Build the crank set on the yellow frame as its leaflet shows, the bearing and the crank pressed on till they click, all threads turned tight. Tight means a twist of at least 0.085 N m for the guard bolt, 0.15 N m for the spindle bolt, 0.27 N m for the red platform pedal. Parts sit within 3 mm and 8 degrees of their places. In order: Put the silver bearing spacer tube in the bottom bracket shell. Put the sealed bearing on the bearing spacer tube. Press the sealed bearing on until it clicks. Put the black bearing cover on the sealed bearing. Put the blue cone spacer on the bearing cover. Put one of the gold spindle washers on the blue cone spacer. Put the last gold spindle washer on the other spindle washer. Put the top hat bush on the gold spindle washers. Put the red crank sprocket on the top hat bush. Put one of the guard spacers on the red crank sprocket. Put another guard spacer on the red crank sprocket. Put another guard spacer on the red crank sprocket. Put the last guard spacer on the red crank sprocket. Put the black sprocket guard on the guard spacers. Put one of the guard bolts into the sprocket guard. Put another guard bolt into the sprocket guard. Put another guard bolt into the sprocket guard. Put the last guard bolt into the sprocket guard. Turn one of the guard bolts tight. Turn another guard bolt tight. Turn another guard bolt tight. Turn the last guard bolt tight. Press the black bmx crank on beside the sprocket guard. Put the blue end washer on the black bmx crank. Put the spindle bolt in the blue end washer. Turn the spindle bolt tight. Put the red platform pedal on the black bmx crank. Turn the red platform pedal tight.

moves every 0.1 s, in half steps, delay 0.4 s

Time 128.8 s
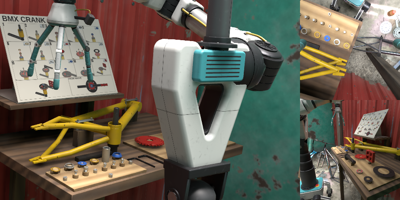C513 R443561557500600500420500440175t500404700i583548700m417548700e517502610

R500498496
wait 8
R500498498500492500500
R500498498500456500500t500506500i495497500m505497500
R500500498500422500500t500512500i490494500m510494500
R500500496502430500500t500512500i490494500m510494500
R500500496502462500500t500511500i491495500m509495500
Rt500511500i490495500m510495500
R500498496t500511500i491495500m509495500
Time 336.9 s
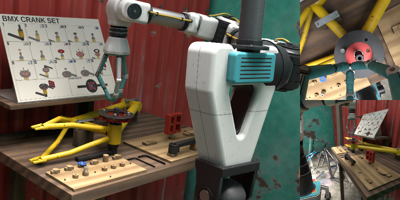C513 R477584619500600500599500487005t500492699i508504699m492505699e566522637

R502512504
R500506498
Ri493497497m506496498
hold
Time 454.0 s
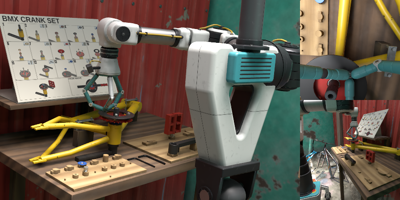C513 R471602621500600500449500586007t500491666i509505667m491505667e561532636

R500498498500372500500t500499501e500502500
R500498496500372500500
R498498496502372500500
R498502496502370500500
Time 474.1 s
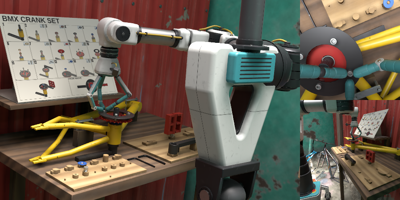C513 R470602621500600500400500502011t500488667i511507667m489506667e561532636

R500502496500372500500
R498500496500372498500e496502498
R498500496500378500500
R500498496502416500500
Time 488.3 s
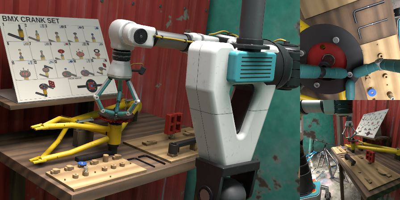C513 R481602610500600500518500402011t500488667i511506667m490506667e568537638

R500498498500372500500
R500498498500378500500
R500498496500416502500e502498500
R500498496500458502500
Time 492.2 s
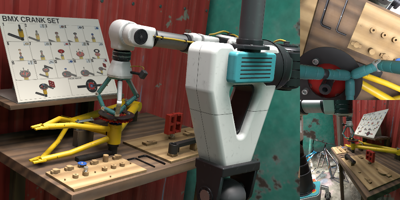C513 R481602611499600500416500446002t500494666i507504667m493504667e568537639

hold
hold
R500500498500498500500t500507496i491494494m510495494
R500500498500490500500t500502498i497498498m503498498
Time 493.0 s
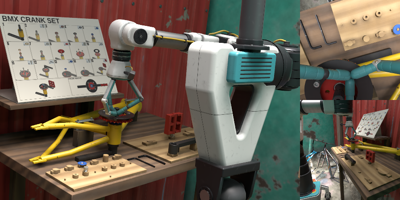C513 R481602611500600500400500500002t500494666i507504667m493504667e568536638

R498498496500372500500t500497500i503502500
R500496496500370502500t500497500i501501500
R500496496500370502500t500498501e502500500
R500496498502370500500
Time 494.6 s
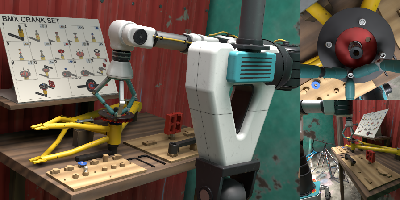C513 R481602610500600500598500483011t500488667i511506667m490506667e568537638

hold
Rt500502500i498499500m502499500
R500498498500502500500t500504500i496498500m504498500
R500498498500504500500t500504500i496498500m504498500
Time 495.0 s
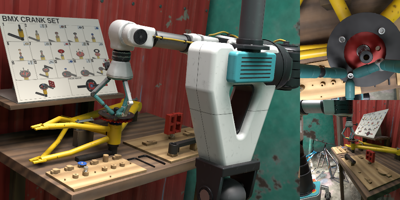C513 R481602610500600500600500510011t500488667i511506667m490506667e568537638

R500498498500512500500t500504500i501500500m504497500
R500498498500548500500t500504501m500499500
R500500498502588500500t500501499i497498498m503498498
R500500498502616500500t500502497i494496497m505497496e506500502
R500500498500626500500t500503497i492496497m507496496
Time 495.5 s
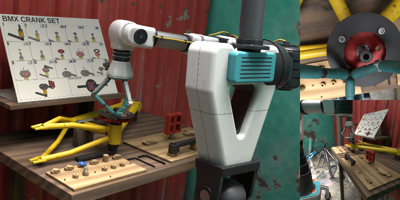C513 R481602610500600500600500508004t500492667i508505667m493504668e568537638

R498500498500628500500
R500500498500628500500t500505498i492496497m508497496e500500500
R500500498500628500500t500505497i492495496m510497495
R500498498500628500500t500506497i492494495
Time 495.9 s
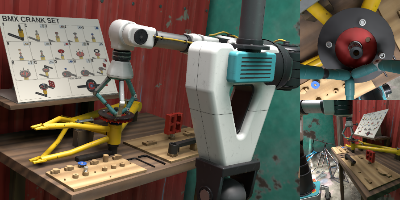C513 R481602610500600500590500456003t500493666i508504667m493503667e568537638

R500498498500630500500i491494495m511496494
R500498498500630500500t500507496i490493494m512496493e506498502
R500500498500628500500
R500498498500628500500t500508496i489492493m514495493
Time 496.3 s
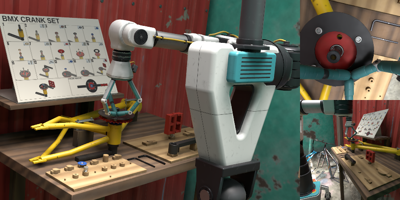C513 R481602611500600500530500405002t500494666i507505667m492503667e568537638

R500500498500628500500
R500500498500628500500t500508495i488491492m514494492e506498502
R500500498500628500500
R500498498500622500500
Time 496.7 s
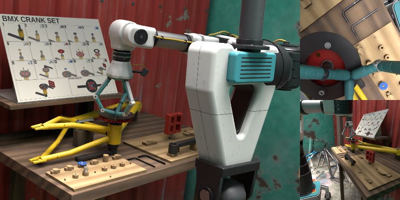C513 R481602611500600500461500408002t500494666i507505667m492503667e568537639

R500498498500584500500
hold
R500500496500512500500t500507496i490492493m513496493
Rt500505497i492493494m511497494
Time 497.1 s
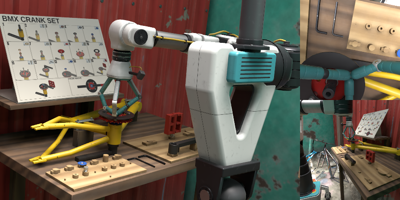C513 R481602611500600500407500464002t500494666i507505667m492503667e568536638

hold
Ri492492494
R500498498t500503499i495495497m507498497
R500498498500498500500t500501500i499499500m501500500
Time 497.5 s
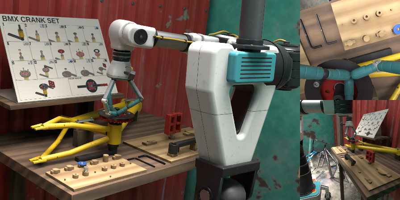C513 R481602611500600500400500501002t500494666i507505667m492503667e568537638

R500498498500480500500t500499500i500501500m499500500
R500498498500440500500t500498500i501501500m498501500
R500500498500402500500t500497500i502502500m497501500e506500502
R500498498500380500500t500497500i503502500m497501500
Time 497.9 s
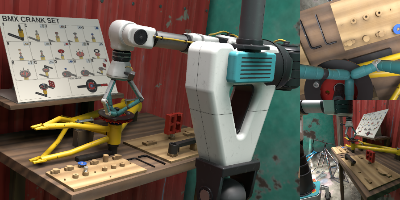C513 R481602611500600500400500501002t500493667i507504667m493503667e568537638

R500498496500372500500t500497500m498501500
R500496496500370500500
R500496496500370500500m500501500e502500500
R498494496500372500500t500499501m500501500
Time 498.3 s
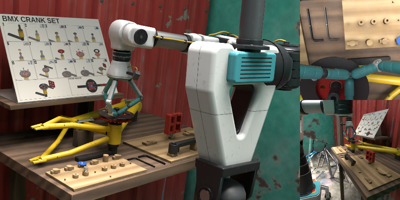C513 R481602611500600500405500470006t500492666i508505667m491504668e568537639

R498496496500372500500m500501500
R500498496500372500500
R500500498500370502500e506502502
R500500496500370502500
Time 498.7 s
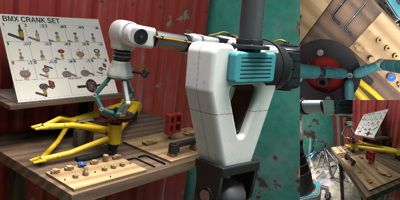C513 R481602611500600500465500406011t500489666i510507667m489505668e568537638

R500500496502372502500
R500500496502372500500
R500498498502372500500e500500500
R500498498500370500500
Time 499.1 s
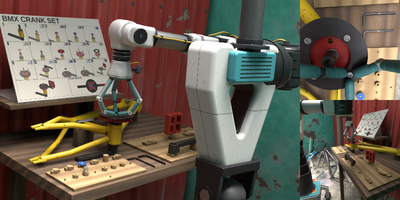C513 R481602611500600499534499406012t500488667i510507667m489506668e568537638

R500498498500388500500
R500498496500430500500
R500498496500470500500
hold
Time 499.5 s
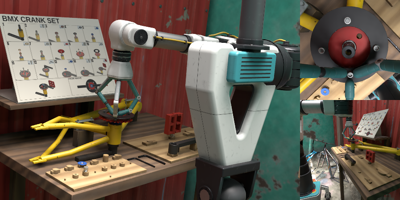C513 R481602611500600500595500469012t500488667i510507667m489506668e568537638

hold
R500498498
Rt500504500i496497500m504498500
Rt500505500m505498500
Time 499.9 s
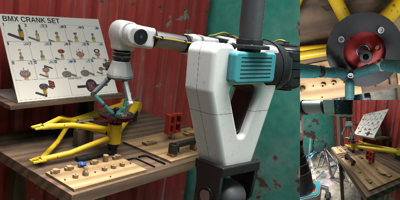C513 R481602610500600500600500509012t500488667i510507667m489506668e568538638

R500498498500502500500t500505500i496497500m505498500
R500498496500504500500t500499500i501500500m505498500
R500498498500520500500t500502498i496498497m504498497
R500500498502560500500t500503497m505497496
R498500500502598500500t500504498i495497497e506496502
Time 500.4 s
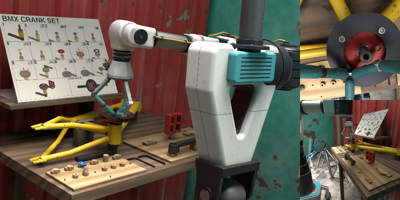C513 R481602610500600500600500509004t500492667i508505668m493504668e568538638

R498500498500620500500i494497497
R500498498500628500500t500504499m505497497
R500500498500630500500t500504498i493496496m506496496
R500500498500628500500t500505497i492495495m507496495e500500500
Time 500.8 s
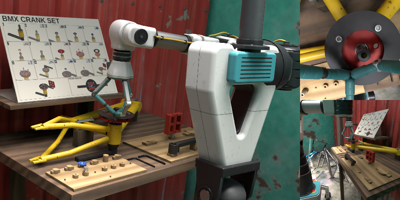C513 R481602610500600500599500487002t500493666i508504667m494504667e568537638

R500500498500628500500i491495495m508495495
R500498500500628500500t500506497i491494494m509495494
R500498500500628500500i490494494m509494494
R500500498498628500500t500507496i489493493m510494493e506498502
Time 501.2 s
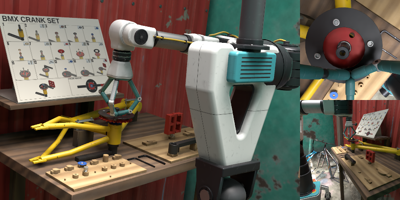C513 R481602610500600500568501426002t500493666i507504667m494504667e568537638

R500500498498628500500
R502498498500628500500t500508495i488493492m511493492
R502498498500628500500
R500498498500628500500
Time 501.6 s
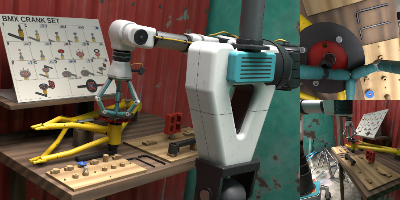C513 R481602611500600501484501401002t500493666i508504667m494504667e568537638

R500498496500630500500e506500502
R500498496500612500500
R500498496500570500500
R500498496500530500500
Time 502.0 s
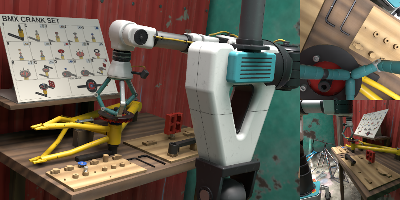C513 R481602611500600500424500435002t500493666i507504667m494504667e568537639

hold
hold
hold
Rt500505498i492495496m507496496
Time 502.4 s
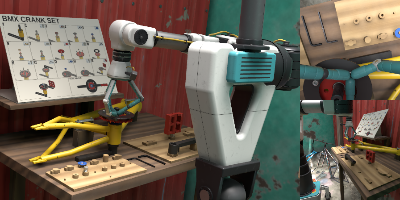C513 R481602611500600500400500499002t500493666i507504667m494504667e568537639

R500498498500490500500t500501499i498499499m501499499
R500498498500452500500t500499500i501500500m499500500
R500498498500412500500t500498500i502501500m499501500
R498498498500384500500t500497500m498502500e500500500
R498498496500374500500t500497500i502502500m497502500
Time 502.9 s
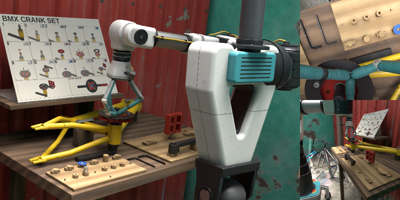C513 R481602611500600500400500500002t500493666i507504667m494504667e568537639

R498496496502372500500m497502500
R500496496502372500500t500498501m498501500
R500494496500370500500i501500500e506498502
R500496496500370500500
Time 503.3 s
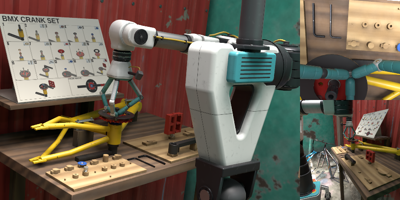C513 R481602611500600500414500449007t500491666i509505667m492505667e568537638

R500496498500372500500t500499501
R500500496500372500500
R500500496500372500500e506500502
R500502496500370500500
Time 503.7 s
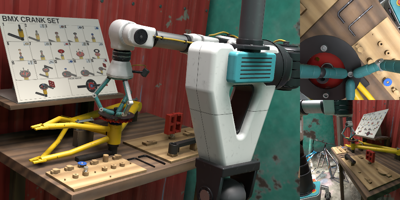C513 R481602611500600500468500405011t500488667i510507667m490506667e568537638

R500500498502370502500
R500500498502372502500
R500498498500372500500
R500498496500378500500e502498500
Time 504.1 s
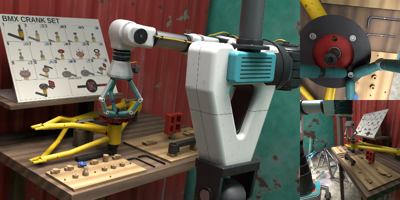C513 R481602610500600500547500411012t500488667i511506667m490506667e568537638

R500498496500416500500
R500498496500458500500
hold
hold
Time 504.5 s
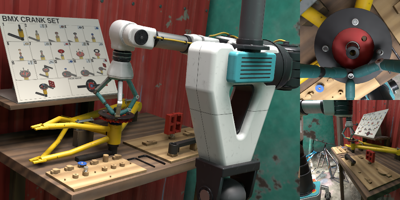C513 R481602611500600500596500473012t500488667i511506667m490506667e568538638

hold
R500498498502502500500t500503500i498499500m502498500
R500498498502504500500t500505500i496498500m504497500
Rt500505500i496498500
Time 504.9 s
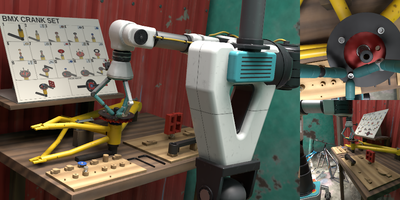C513 R481602610500600500599500510012t500488667i511506667m490506667e568537638

R500498496500512500500t500505500i496497500m500500501
R500498498500548500500t500501500i499499500m501500500
R500500498500588500500t500503498i496497497m506497497
R498498498500616500500t500503497i495497496m506496496
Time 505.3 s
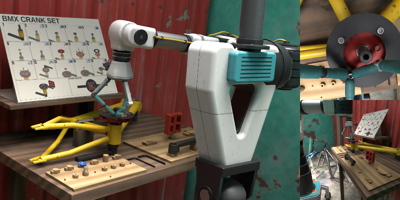C513 R481602611500600500600500508005t500492668i508505668m492504668e568537638

R498500498500626500500t500505497i493497496m508495495e504500502
R498498498500628500500m509496495
R500498498500628500500t500505497i492495495
R500500498500628500500t500506497m510495495
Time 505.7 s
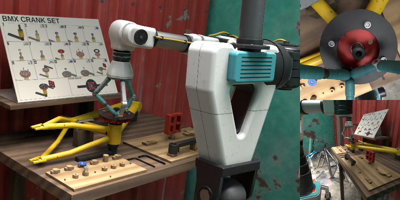C513 R481602611500600500594500465002t500494666i507504667m492504668e568538638

R500500498500628500500i491494494m511494494e502500500
R500500498500630500500t500507496i490494493m512494493
R500500498500630500500
R500500498500628500500t500508495i488493492m513493492
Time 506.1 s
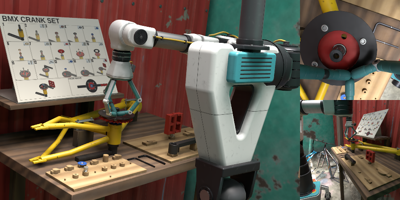C513 R481602611500600500548500413002t500495666i507504667m492504668e568537638

R500500498500628500500e500498500
R500500498500628500500
R500500498500628500500
R502500498498628500500
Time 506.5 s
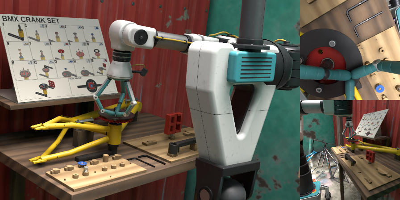C513 R481602611500600500461500408002t500495666i507504667m492504667e568537638

R502500498498622500500
R502500498500584500500e506498502
R500500498500542500500
hold
